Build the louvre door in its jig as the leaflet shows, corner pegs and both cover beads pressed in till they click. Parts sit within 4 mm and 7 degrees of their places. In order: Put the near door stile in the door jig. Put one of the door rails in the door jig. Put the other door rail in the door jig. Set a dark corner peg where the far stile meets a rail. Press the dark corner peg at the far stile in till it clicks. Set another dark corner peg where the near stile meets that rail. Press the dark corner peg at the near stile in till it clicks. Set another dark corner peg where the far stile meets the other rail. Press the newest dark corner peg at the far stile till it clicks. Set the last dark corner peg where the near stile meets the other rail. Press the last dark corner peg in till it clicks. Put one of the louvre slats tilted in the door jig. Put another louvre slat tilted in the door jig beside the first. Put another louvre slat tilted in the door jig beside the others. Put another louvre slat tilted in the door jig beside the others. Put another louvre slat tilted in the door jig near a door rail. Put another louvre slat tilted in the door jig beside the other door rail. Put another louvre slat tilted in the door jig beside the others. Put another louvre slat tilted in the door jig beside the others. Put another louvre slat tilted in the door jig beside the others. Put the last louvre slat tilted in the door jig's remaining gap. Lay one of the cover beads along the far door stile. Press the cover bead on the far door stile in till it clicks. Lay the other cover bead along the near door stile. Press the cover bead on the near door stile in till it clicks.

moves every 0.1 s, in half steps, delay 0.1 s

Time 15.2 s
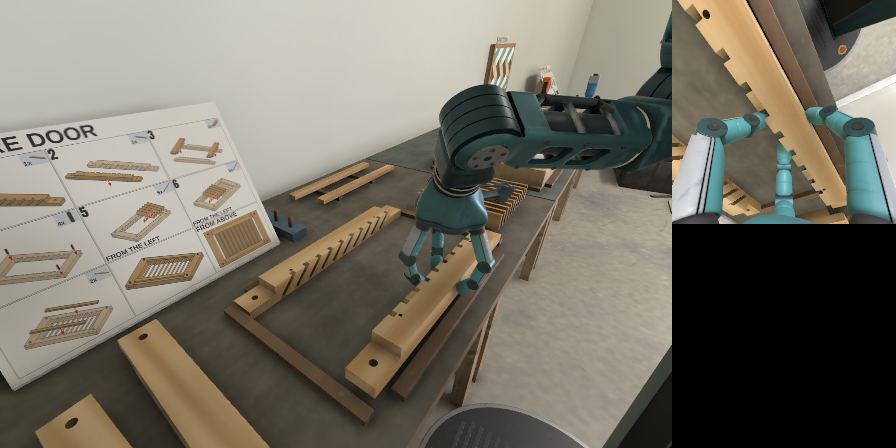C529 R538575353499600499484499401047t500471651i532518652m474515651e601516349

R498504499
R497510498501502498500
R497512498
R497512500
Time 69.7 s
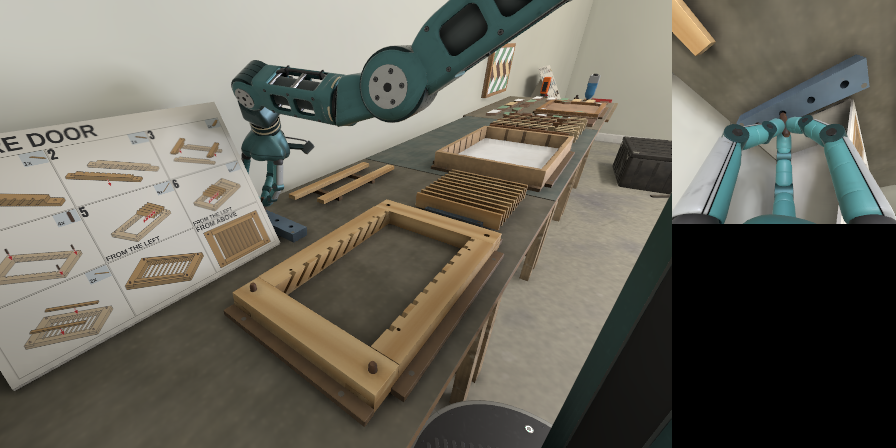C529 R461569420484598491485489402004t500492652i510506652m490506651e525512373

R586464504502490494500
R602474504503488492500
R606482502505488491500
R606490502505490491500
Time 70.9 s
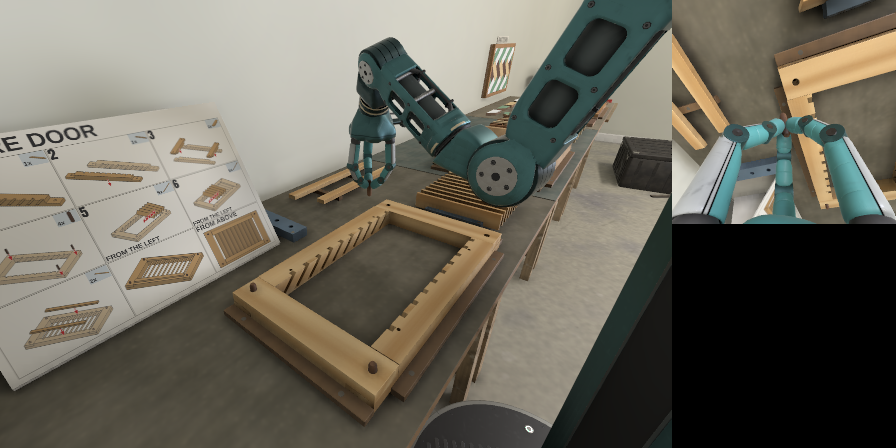C529 R522564420499600499506499400004t500492652i510506652m490506651e563537360

R534514499
R514508501501498498500
R504504501
hold
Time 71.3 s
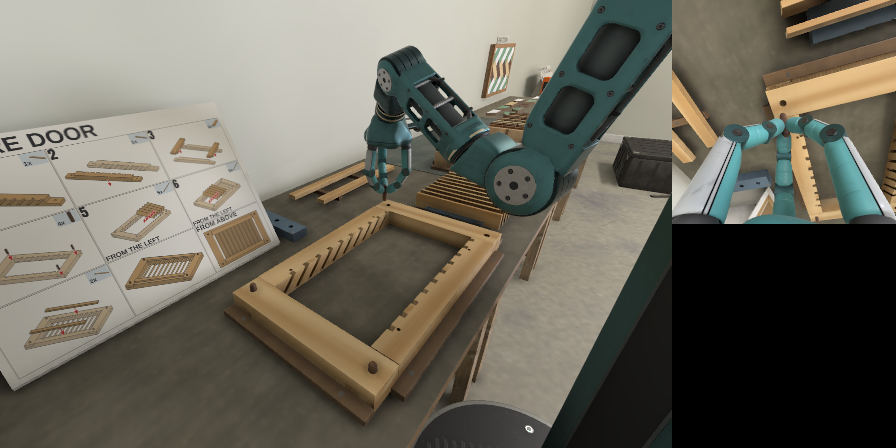C529 R527566421500600500508500400004t500492652i510506652m490506651e566539358

hold
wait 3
R503502502497500500500
R505504507493500502500i483490489m515493491
R511506512486500504500
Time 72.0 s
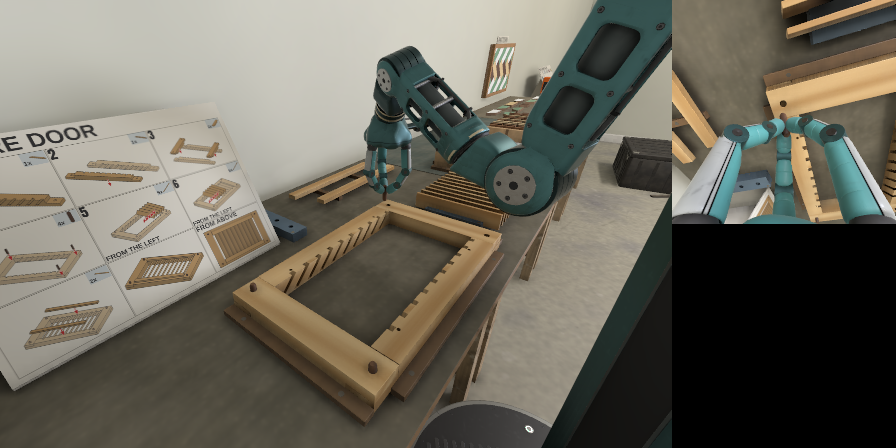C529 R527567421500600498508499400004t500492652i510506652m490506651e566538359

R514508514482500506500
R513508513484500508500m515493491
R508508509489500504500m515493491
R503510505496500502500t500511495m515493491
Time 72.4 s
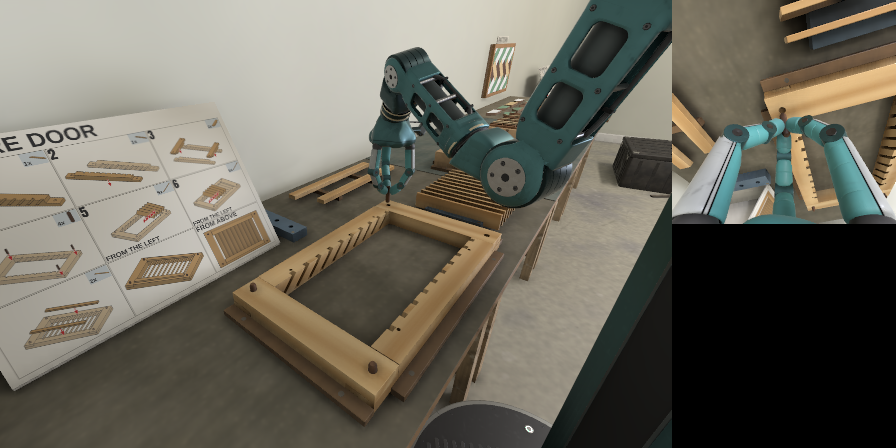C529 R529568423496599489509489401004t500492652i510506652m490506651e566537362

R502512501m515493491
R500516500m515493491
R500518500m515493491
R499520502m515493491
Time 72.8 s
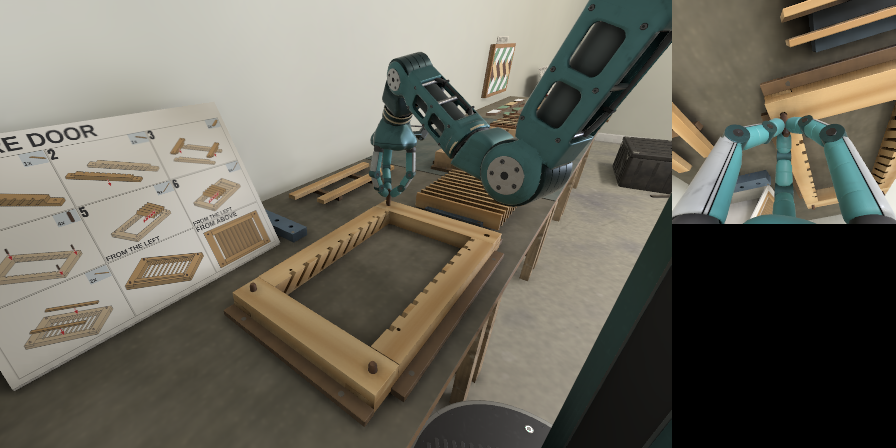C529 R529571423495599487509487401004t500491652i510506652m490506651e567538362

R499518502m515493491
R500516500m515493491
R500514500m515493491
R500510500m515493491
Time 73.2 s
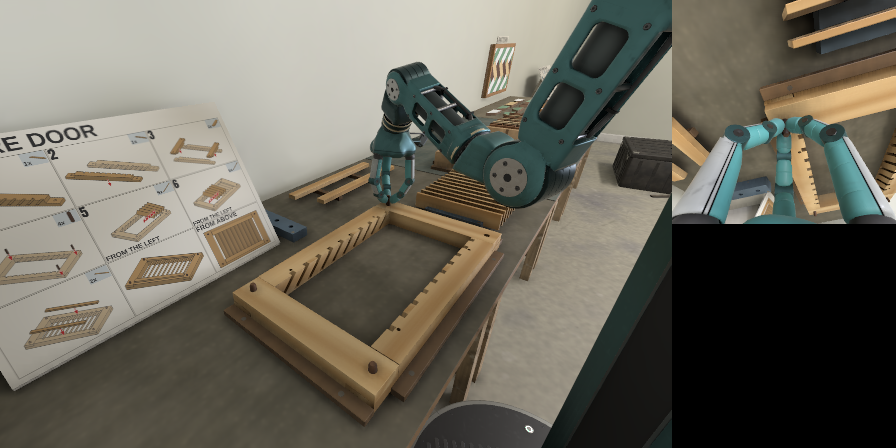C529 R529574424495599487509487401004t500492652i510506652m490506651e567538362

Rm515493491
Ri484490489m515493491
Rm515493491
Rm515493491
Rt501511494m515493491
Rt500508496i488492493m512495494
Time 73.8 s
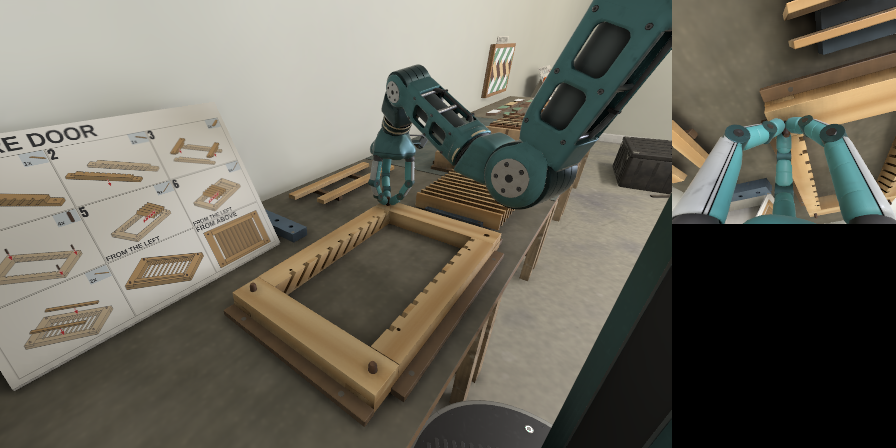C529 R529575424495599487509488401004t500492652i510506652m490506651e567538361

R500504500t500503499i496497498m504498498
R500502500t500499500i501500500m499500500
R500500500t500498500
Rt500498500i501501500m499501500
R501496498501500498500t500497500i501501499m498501499
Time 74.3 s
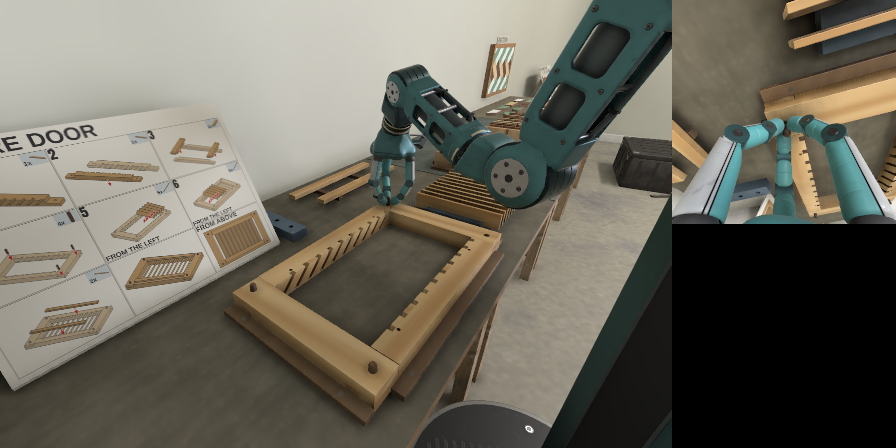C529 R529575424495599487509487401008t500490652i512507652m489507652e567538361

R500490497507500498500t500496500i502501499m498501499
R498482496514500496500m498501500
R499480494518500494500t500497500i501500500
R499482494515500494500m500500501
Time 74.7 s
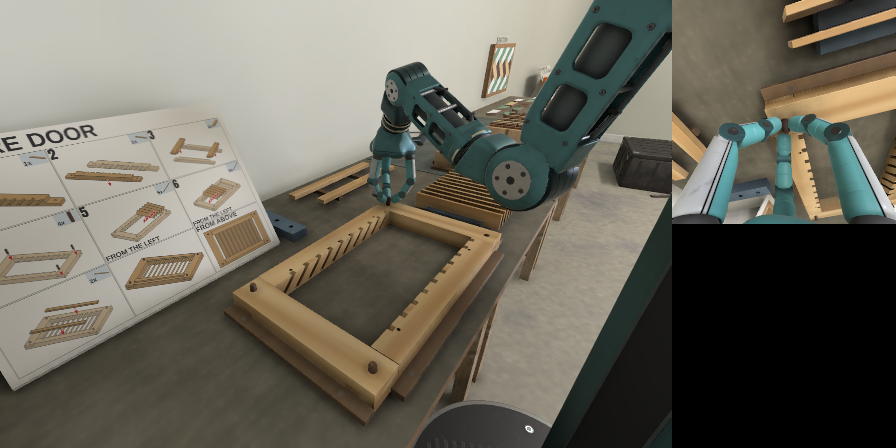C529 R529572423497600493508493401013t500487652i514508652m487508651e567539359

R500488497511500496500t500502500i499500501
Rt500504501i497498501m503498501
Rt500504500
R500502500t500505500i496498500m504498500
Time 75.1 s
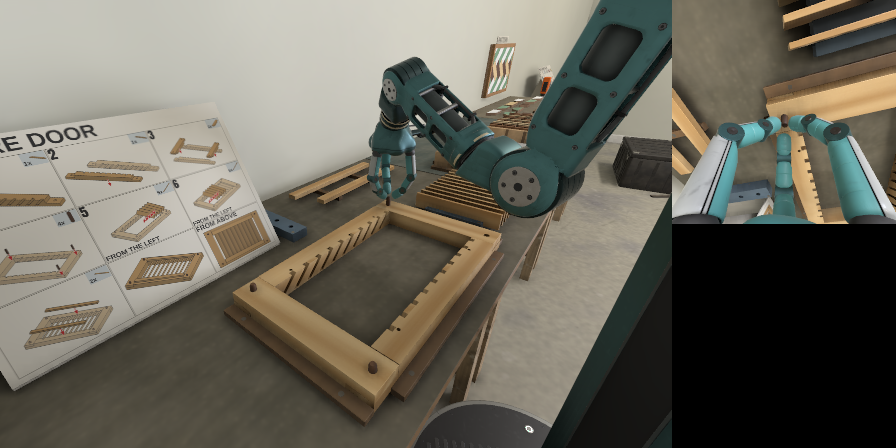C529 R529570423500600500508500400010t500488653i512507653m488507653e568539357

R500504500t500505500i495497500m505497500
R500508500t500505500i495497500m505497500
R500514500t500504500i495497500m505497500
R500516500t500501499i498499499m502499499
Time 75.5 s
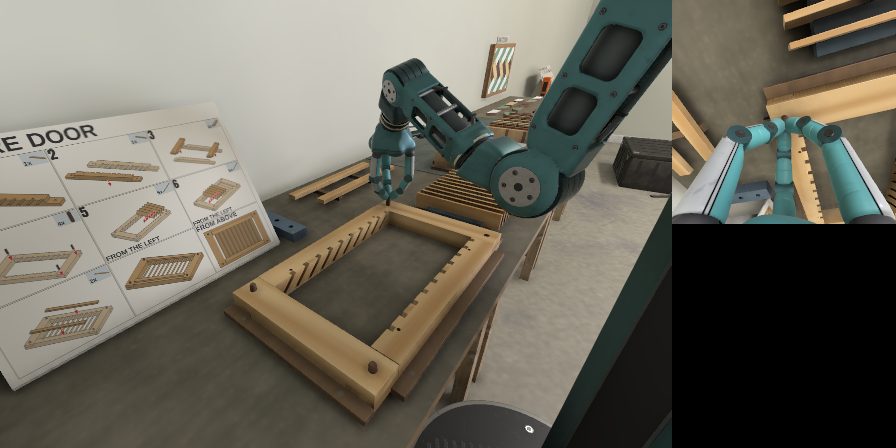C529 R529571423500600500508500400000t500493653i508505653m492505653e568539357

R501522498t500506497i492495495m508496495
R500524497
R500524497t500505497
R498522499i493496496
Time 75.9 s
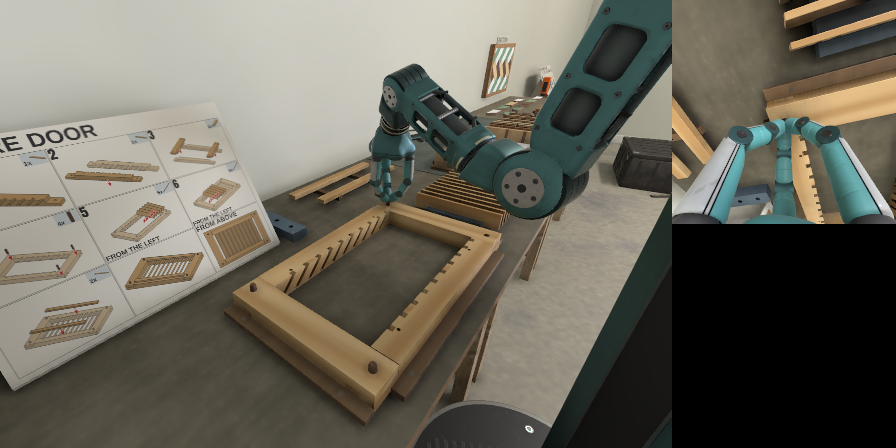C529 R529574423499600500508500400000t500495652i507504652m493504652e568539356

hold
hold
hold
R501500498
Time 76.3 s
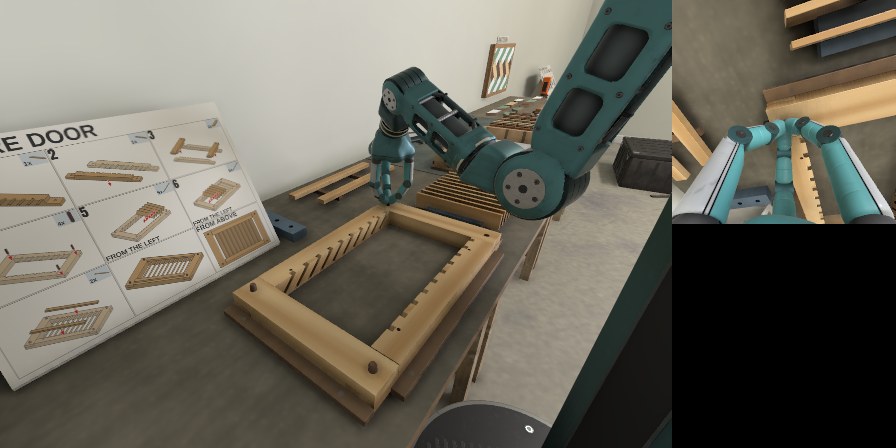C529 R529574423499600501508501400000t500495651i507504652m493504652e568539356

R497486498t500503499i495497498m505497498
R474470500499500502500t500501499i499499499m501499499
R446456503499498504500t500496500i504502500m497502500
R417460505498496509500t500490500i508505500m492504500
